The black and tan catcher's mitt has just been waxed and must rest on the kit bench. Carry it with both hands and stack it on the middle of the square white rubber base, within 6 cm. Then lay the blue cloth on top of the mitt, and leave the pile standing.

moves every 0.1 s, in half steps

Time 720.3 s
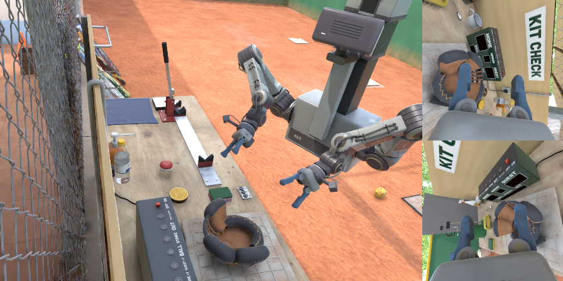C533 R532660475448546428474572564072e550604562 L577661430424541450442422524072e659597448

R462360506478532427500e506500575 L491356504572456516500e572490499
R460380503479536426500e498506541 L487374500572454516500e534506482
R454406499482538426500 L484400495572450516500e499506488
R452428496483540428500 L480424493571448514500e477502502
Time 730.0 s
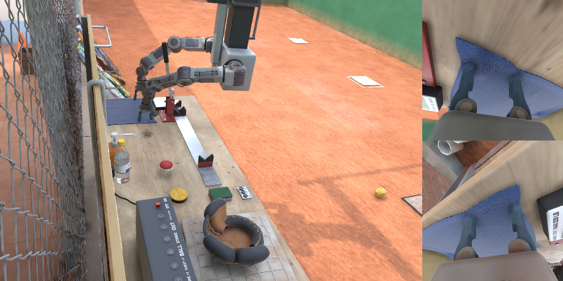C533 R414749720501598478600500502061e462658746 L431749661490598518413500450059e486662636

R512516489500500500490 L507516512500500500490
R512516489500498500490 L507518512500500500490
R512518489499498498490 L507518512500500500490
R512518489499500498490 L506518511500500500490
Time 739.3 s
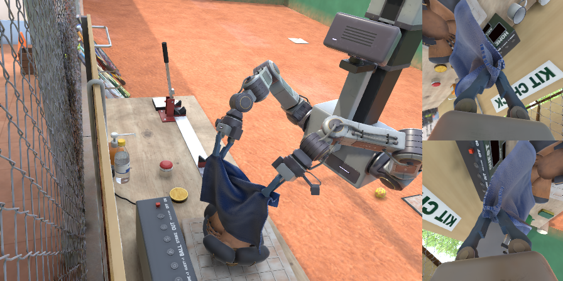C533 R521651452469578446574555537007e565609536 L554651414442578478450444434005e645604423

R427512440486498528500 L422512436477508520500
R416514428484498532500 L409512426474510525500
R409516426482498536500 L403514420469510526500
R412522426481498534500 L404520419469510526500
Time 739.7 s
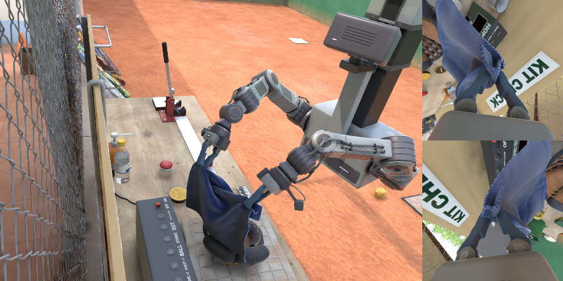C533 R508653441458567439564570533007e563615527 L539654402432568471454430445005e637610423

R426542438484500529500 L421542432474510522500
R448568457488500521500 L444568449482508516500
R485590486496502508500 L486590481495504506500e489548468
R519602516501502494500 L521602512506500498500
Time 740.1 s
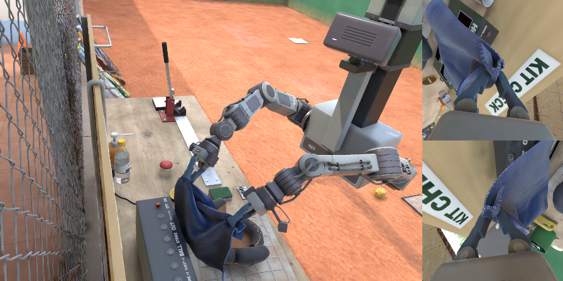C533 R500664435451560436557577529007e561624520 L531664395426560469458423453005e630619421

R545606536506504485500e471514544 L548606534513498490500
R559604548508504481500 L562604546516498485500
R568598554512504479500 L571598552520498483500
R573590560510504477500 L578592554520496483500
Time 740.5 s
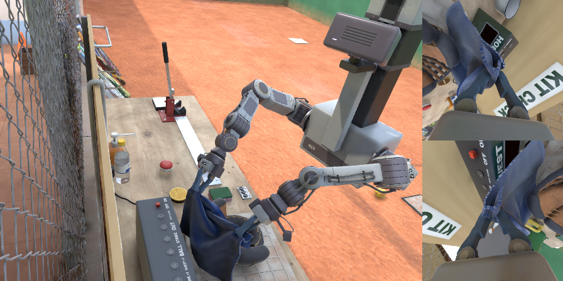C533 R509680442457567440565570531007e556626527 L541681402431567473453430446005e634621415

R579584566512504476500 L584584559520496483500
R582576569513504478500 L587576562518494481500
R586570571513504478500e488502547 L592570566518494481500e526502478
R588566574513504478500 L595564566518494481500
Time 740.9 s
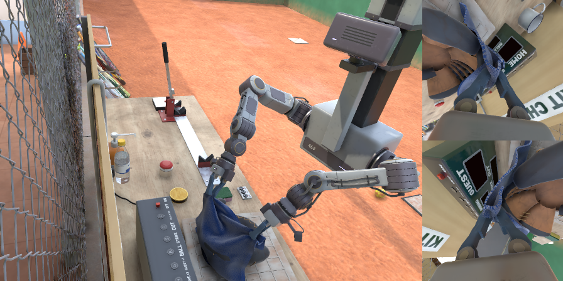C533 R523693453464575445573559533007e554625535 L555693412438576478449440438005e638621412

R591564574513506478500 L596562568518496481500
R589562576513504478500 L595560566518496481500
R583558570513504478500 L587558562518496481500
R575552564513504480500 L580552557517496482500
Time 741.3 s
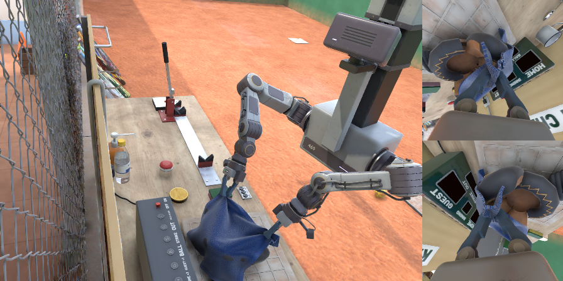C533 R537702465471582451580548535007e553626542 L570703423446583484446452432005e641621409

R562544553510504483500 L566544548515496486500
R550536543508504487500e494512515 L553534538510498490500
R532524526 L535522524507498492500
R517512512504500495500
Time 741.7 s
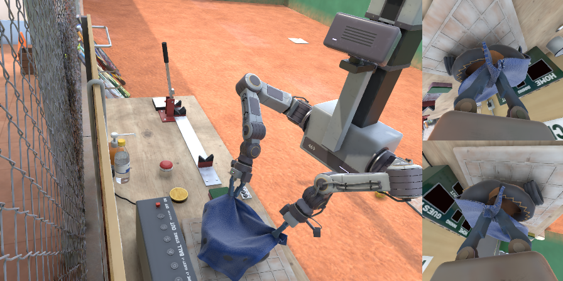C533 R544708471476586455584542535007e552627545 L578708428451586488444458428005e642622408

hold
hold
hold
R500500500500500500523 L500500500500500500525
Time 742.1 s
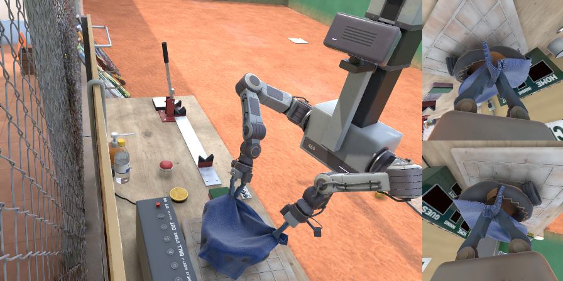C533 R545708471477586455584541535007e552627545 L579708429451587488444459428005e642622408

hold
hold
hold
hold
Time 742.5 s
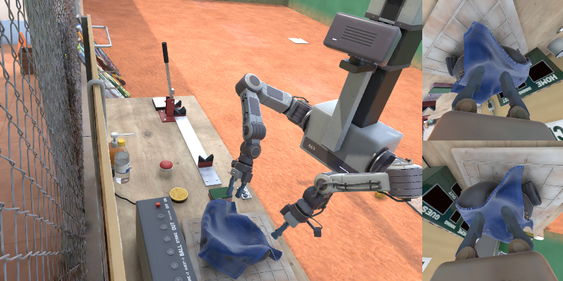C533 R545708471477586455584541535030e552627545 L579708429451587488444459428030e642622408

hold
R500498500500500500540 L500500500500500500540
R500482507500500500540 L504482499500500500540
R501456514500500503540 L512456499497502502540e528478497
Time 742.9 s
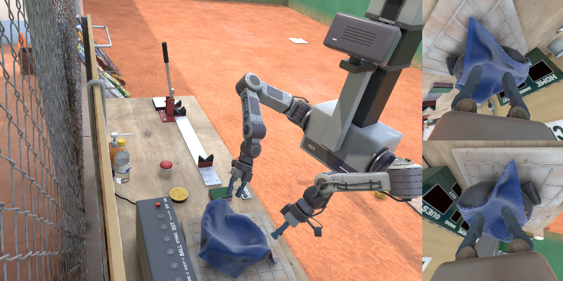C533 R545707472477586455584541535032e552627545 L579707429451587488444459428040e642622408

R497424522498498507540 L520424493495502506536
R490400530496498511537 L528402484492502509500
R482386536492496516500 L530388473488504511500
R473382540490496517500 L532382463485504514500
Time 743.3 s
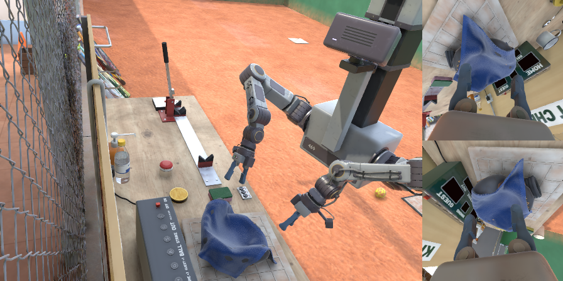C533 R543691477472583452581548535066e555620554 L583691426447583485445453431072e652615408

R470390540489496518500e528476584 L530390463485504514500
R470402537490496517500e525488574 L528402464485504514500
R478430527 L520430473490504510500
R486458515496498508500
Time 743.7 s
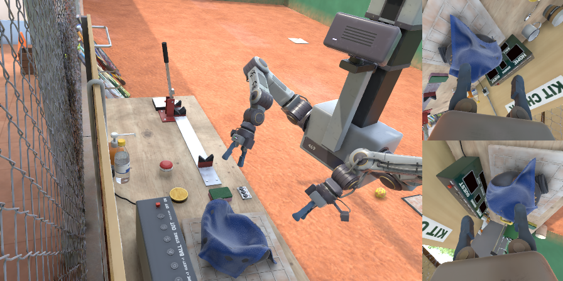C533 R539676482466578447576556534072e560617566 L587677420440578481447444436072e666609407

L504482492497500502500
hold
hold
hold
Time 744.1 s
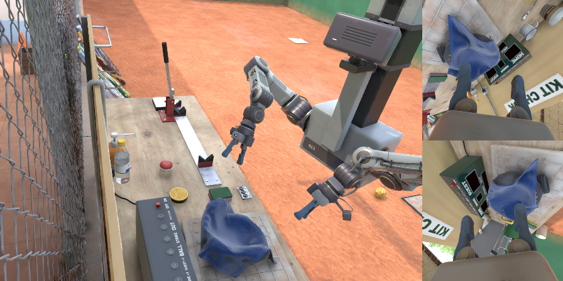C533 R539675483465577447575557534072e560617568 L588675420440578480448443436072e668609407

hold
hold
hold
hold
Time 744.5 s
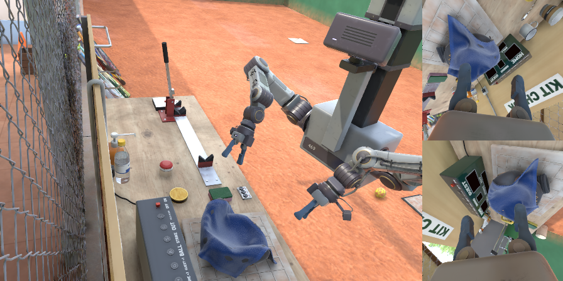C533 R539675483465577447575557534072e560617568 L588675420440578480448443436072e668609407

hold
hold
hold
hold
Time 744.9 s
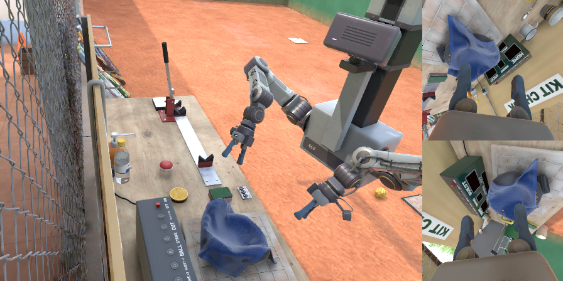C533 R539675483465577447575557534072e560617568 L588675420440578480448443436072e668609407

hold
hold
hold
hold
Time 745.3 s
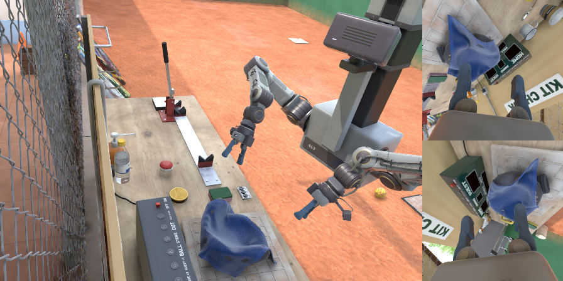C533 R539675483465577447575557534072e560617568 L588675420440578480448443436072e668609407

done
